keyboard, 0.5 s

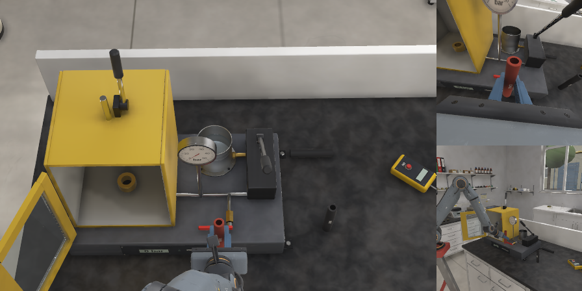R -20 1452 668, 0 60 80, 100 0 0, 25. Camera 2469, -1 84 54, 100 2 0

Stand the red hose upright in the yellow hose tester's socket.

> a120 f1 w1 q4 x25
